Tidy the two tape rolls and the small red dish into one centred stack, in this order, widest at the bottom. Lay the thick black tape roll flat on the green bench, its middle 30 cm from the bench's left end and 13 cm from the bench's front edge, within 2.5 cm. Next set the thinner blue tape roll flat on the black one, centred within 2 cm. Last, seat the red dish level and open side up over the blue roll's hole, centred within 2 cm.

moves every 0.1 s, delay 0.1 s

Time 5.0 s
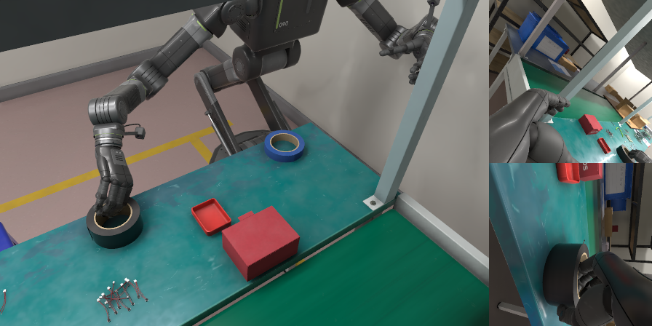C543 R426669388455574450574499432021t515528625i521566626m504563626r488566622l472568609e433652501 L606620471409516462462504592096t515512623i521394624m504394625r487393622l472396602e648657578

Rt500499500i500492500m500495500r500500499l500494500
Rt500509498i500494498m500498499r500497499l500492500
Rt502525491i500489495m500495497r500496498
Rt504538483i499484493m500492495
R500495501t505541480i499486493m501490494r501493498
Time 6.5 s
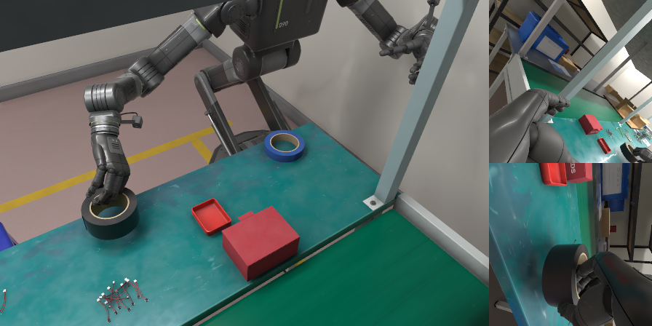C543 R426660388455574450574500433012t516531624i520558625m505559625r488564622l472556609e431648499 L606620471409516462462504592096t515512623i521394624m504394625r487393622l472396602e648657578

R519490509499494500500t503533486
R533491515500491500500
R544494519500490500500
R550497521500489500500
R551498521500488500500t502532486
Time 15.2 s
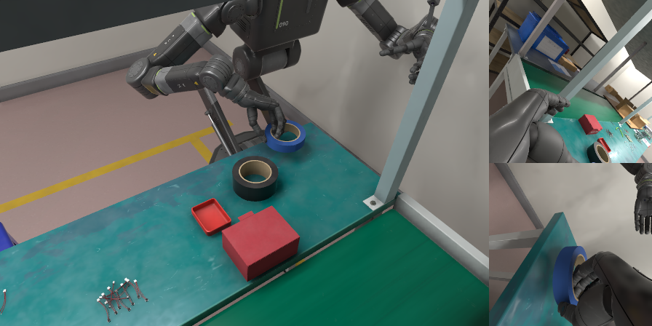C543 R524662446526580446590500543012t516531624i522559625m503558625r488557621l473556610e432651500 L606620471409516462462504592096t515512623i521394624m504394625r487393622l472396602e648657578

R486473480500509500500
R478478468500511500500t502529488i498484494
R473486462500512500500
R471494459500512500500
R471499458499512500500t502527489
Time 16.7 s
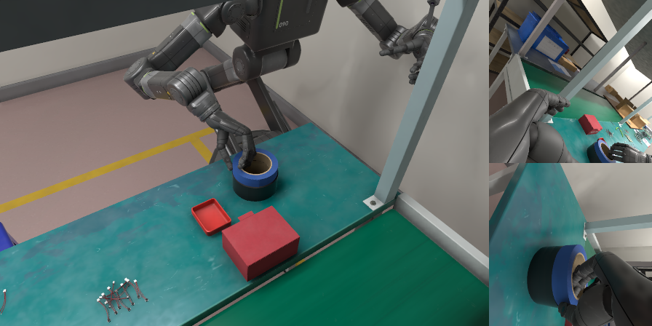C543 R502661415507580440599500511012t515532624i521558625m505559625r488553620l473556610e432648496 L606620471409516462462504592096t515512623i521394624m504394625r487393622l472396602e648657578

hold
Rt501516495i500491497m500495498r500501500
R500498501t500499500i501500500m500499500r500501500
Ri500501500m500501500l500501500
R500496500t500499500i500501500m500502500r500502500l500502500
R500489500t500499500i500502500m500503500r500503500l500503500
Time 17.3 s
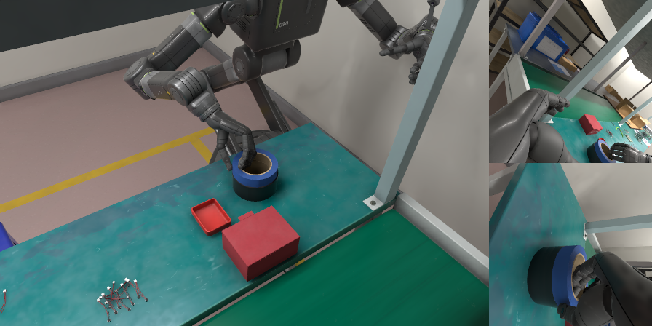C543 R502661416507580440599500511016t515529624i521560626m505560625r488553619l473556610e432648496 L606620471409516462462504592096t515512623i521394624m504394625r487393622l472396602e648657578

R499480499499498500500t500498500i500503500m500503500r500503500l500504500
R495473492498493500500t500493500i500509500m500508500r500513501l499512500
R490473483498488500500t500489500i500514500m500513500r500513502l500514500
R484483471498485499500t500485500i500517500m499516500r500517502l500517500
R479497464498484499500t500483500i500517499m499517500r500517501l499521500
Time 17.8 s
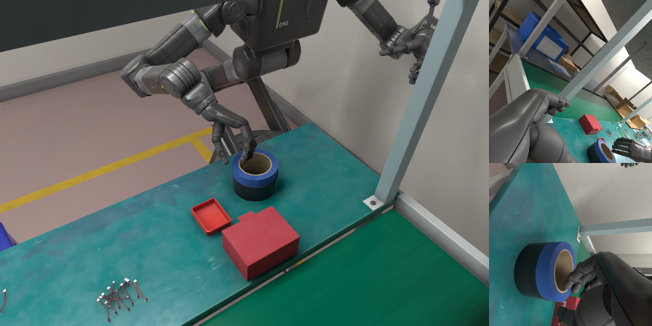C543 R500652412512579440598500519032t515523624i521569626m505569625r488565621l472568610e431643491 L606620471409516462462504592096t515512623i521394624m504394625r487393622l472396602e648657578

R477508460498483499500t500482501i500517500m499518500r499521500l500518499
R478513461497483499500t500483500i500517500m500517500r500518501l501515496
R480516464497484499500t500490500r500515500l501510496
R483518470497486500500
R489519480498491500500
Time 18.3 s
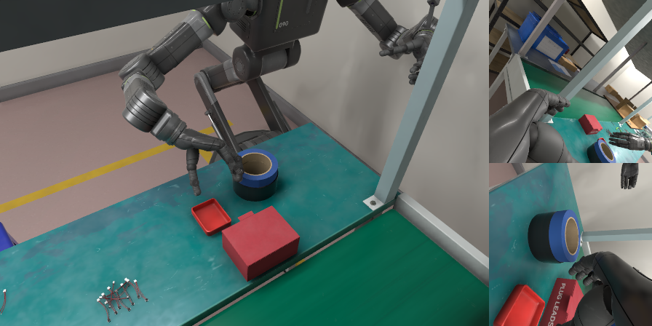C543 R490655393531577444588499547083t515497624i521596626m504596626r488593622l473593608e437635477 L606620471409516462462504592096t515512623i521394624m504394625r487393622l472396602e648657578

R494518490
R497512497r500501500
hold
hold
hold
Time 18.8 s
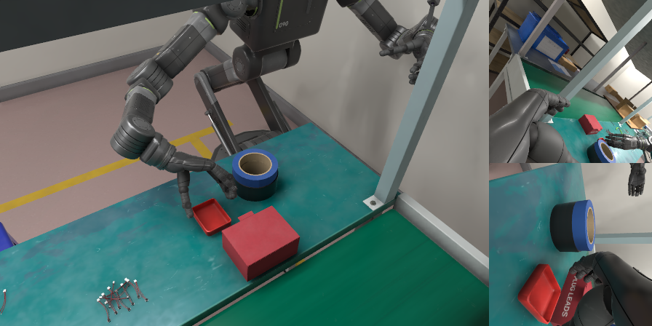C543 R486663387535576445584500554086t515496624i521597626m504597625r488598622l472597606e442636472 L606620471409516462462504592096t515512623i521394624m504394625r487393622l472396602e648657578

hold
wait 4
R501506501
R501514501
R500519501
R500518501500501500500
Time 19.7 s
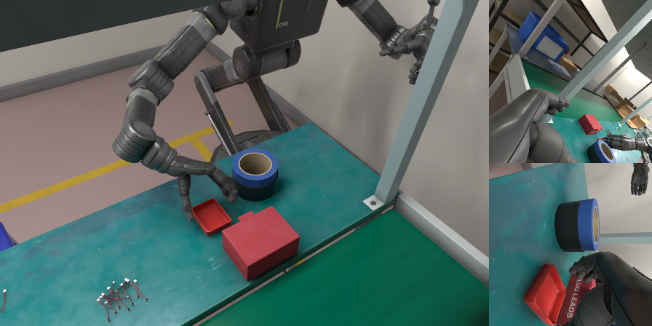C543 R486667387535576445584500554086t515496624i521597626m504597625r488598622l472597606e443637472 L606620471409516462462504592096t515512623i521394624m504394625r487393622l472396602e648657578

R500514502
R500509502
R500504501
hold
hold
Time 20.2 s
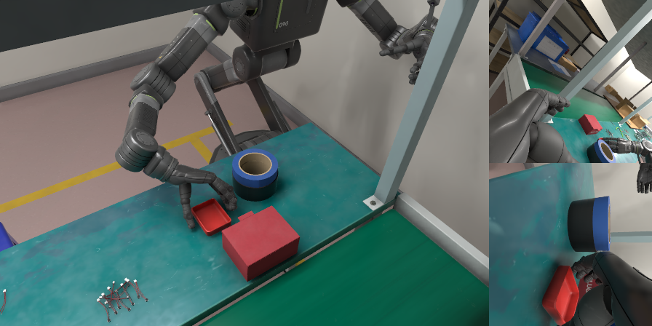C543 R486673387534576445585500553086t515496624i521597626m504597625r488598622l472597606e444640473 L606620471409516462462504592096t515512623i521394624m504394625r487393622l472396602e648657578

hold
Rt500505500i500496500m500495500r500495500l500495502
Rt500511500i500490500m500489500r500490500l500490503
Rt500511500i500490500m500488500r500489500l500488502
Rt500511500i500490500m500488500r500489500l500489500
Rt500511500i500490500m500488500r500489500l500492499
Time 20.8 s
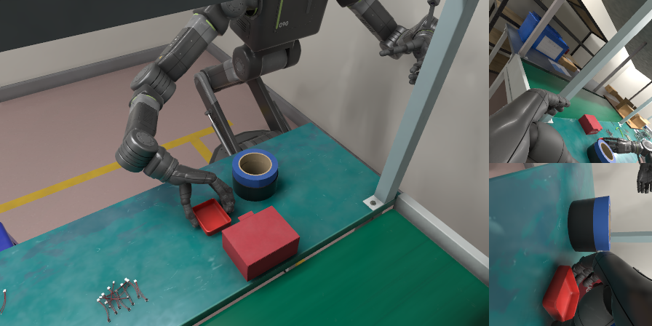C543 R486673387534576445585500553065t515507625i521587626m504586626r488587622l473584610e444640473 L606620471409516462462504592096t515512623i521394624m504394625r487393622l472396602e648657578

Rt500498500i500490500m500501500r500490500l500498499
Rt500504500i500501500m500500499r500498500l500503500
Rt500513500i500500499m500499499
Rt501521498i500497499m500495499
Rt501518498i500493499
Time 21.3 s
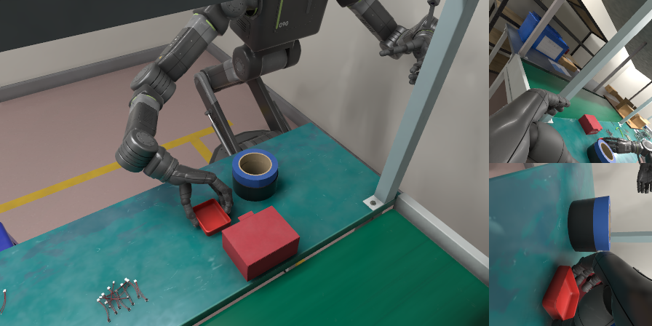C543 R486673387534576445585500553061t515509625i521585625m504585625r488579622l473582609e444640473 L606620471409516462462504592096t515512623i521394624m504394625r487393622l472396602e648657578

R501493501t501517498i500489500m500490499r500499500l500498500
R501486501r500498500
R500478501l500498500
R500476502
R500480502
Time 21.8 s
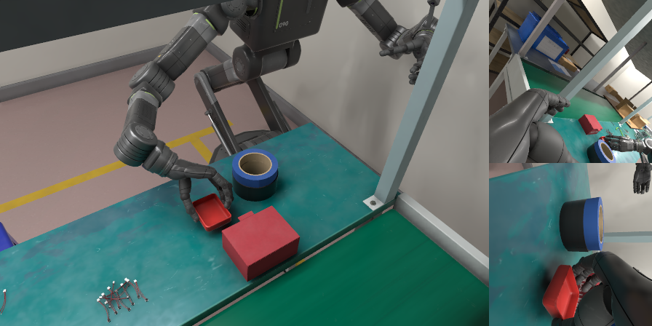C543 R486667387534576445585500553060t516510624i521584626m504584626r488578622l473580609e443639473 L606620471409516462462504592096t515512623i521394624m504394625r487393622l472396602e648657578

R500489502
R500496501
hold
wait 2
Rt499517498
R501492502500502500500
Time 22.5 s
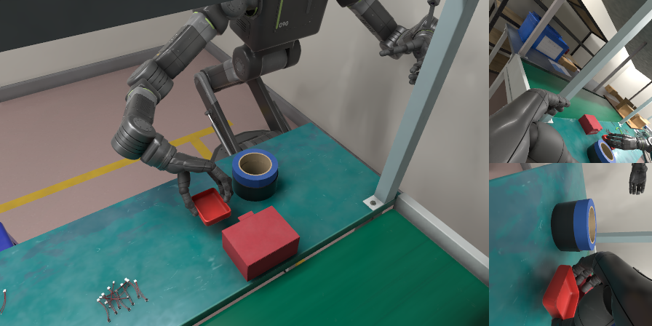C543 R486664387534576445585500553060t516509624i521584626m504584626r488578622l473580609e442637472 L606620471409516462462504592096t515512623i521394624m504394625r487393622l472396602e648657578

R501480502500505500500
R505467506500510500500
R513459515500514500500
R523463526500516500500
R532473536500517500500
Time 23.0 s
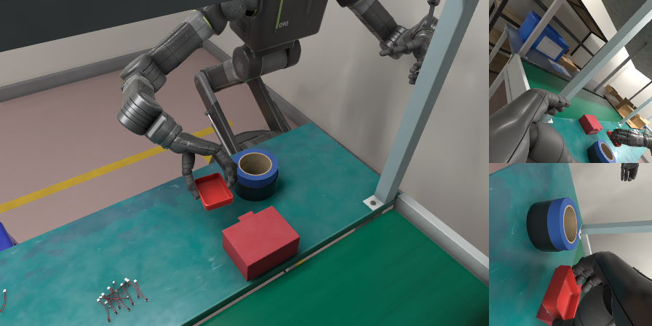C543 R489651390525576440592500539060t515509624i521584626m504584626r488578622l473580609e437634476 L606620471409516462462504593096t515512623i521394624m504394625r487393622l472396602e648657578

R537486541500517500500
R540495543500517500500
R538502542500516499500
R535507538500515499500
R526511529500511499500
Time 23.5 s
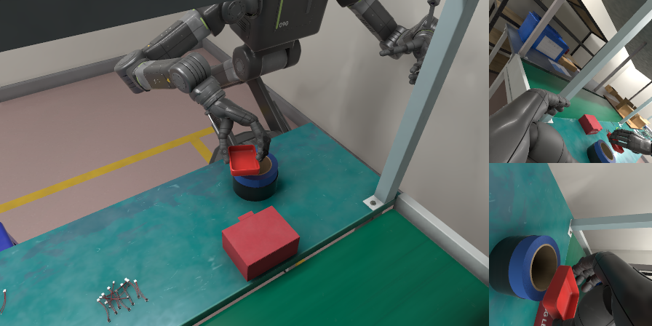C543 R507647410507576435599500511060t515509624i521584626m504584626r488578622l473580609e431637486 L607620471409516462462504592096t515512623i521394624m504394625r487393622l472396602e648657578

R516514518
R507514509
R502512504
R500506501t501518499
hold
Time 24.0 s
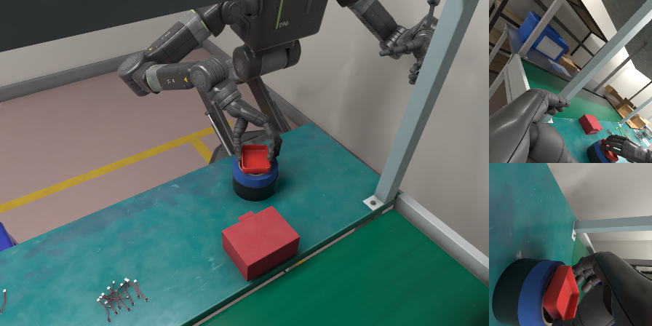C543 R513654416503576435600500504060t515509624i521584626m504584626r488578622l473580609e431641489 L606620471409516462462504592096t515512623i521394624m504394625r487393622l472396602e648657578

hold
R501499501
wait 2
Rt501514499i500493500m500494499
R500498501t500505500i500498500m500498500
R500497501t500499500i500501500m500501500r500501500l500501500
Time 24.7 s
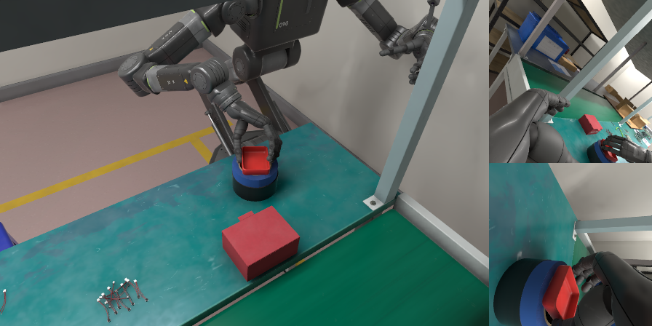C543 R513654416503576435600500504060t516509625i521584626m504584626r488578622l473580609e431641490 L606620471409516462462504592096t515512623i521394624m504394625r487393622l472396602e648657578

R500495501t500499500i500501500m500501500r500502500l500502500
R500487501t500498500i500502500m500502500r500503500l500503500
R498477502t500498500i500502500m500502500r500503500l500503500
R488466503t500494500i500505500m500505500r500507500l500507500
R477462505t500490500i500511500m500510500r500517500l500513497
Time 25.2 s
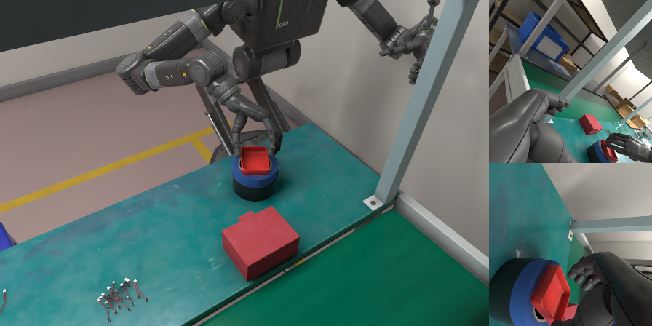C543 R512648416503576435600500504066t516506625i521587626m504587626r488581622l473584609e431639488 L607620471409516462462504592096t515512623i521394624m504394625r487393622l472396602e648657578

R463467507t500486499i500512500m500514499r500519500l500515495
R453475509t500487498i500514498m500515499r500516499l500512495
R451483509m500510500r500509499l500508496
R456487508r500506500l499505497
R465490506
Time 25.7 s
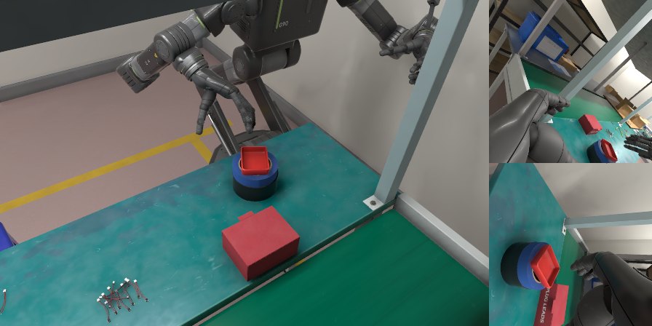C543 R492635419503576435600499504096t516489623i521605624m504606625r488604621l473602604e429642494 L606620471409516462462504592096t515512623i521394624m504394625r487393622l472396602e648657578

R475492504r500502500
R486495502
hold
hold
hold
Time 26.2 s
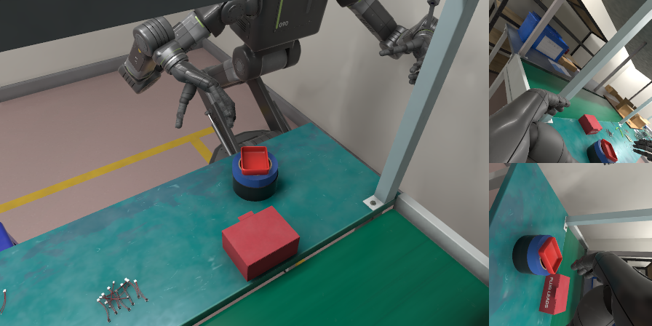C543 R483632421503576435600500504096t515488623i521606624m504606626r488607622l472601604e429644498 L606620471409516462462504592096t515512623i521394624m504394625r487393622l472396602e648657578

hold
hold
R501499501
hold
hold
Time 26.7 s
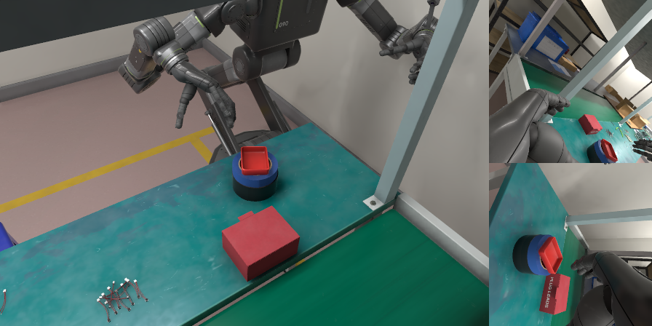C543 R483633421503576435600500504096t515488623i521606624m504606626r488607622l472601604e429644497 L606620471409516462462504592096t515512623i521394624m504394625r487393622l472396602e648657578

hold
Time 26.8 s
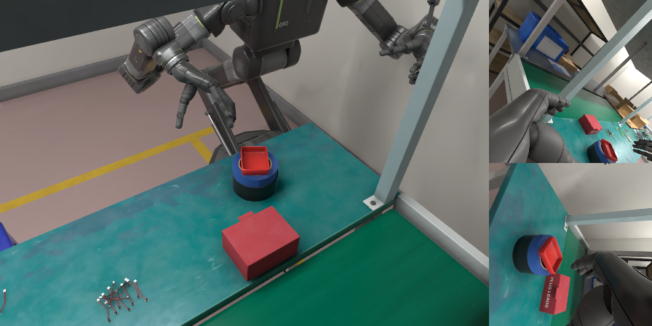C543 R483633421503576435600500504096t515488623i521606624m504606626r488607622l472601604e429644497 L606620471409516462462504592096t515512623i521394624m504394625r487393622l472396602e648657578

hold
hold
hold
hold
hold
hold
hold
hold
hold
hold
hold
hold
hold
hold
hold
hold
hold
hold
hold
hold
hold
Rl500502499
done
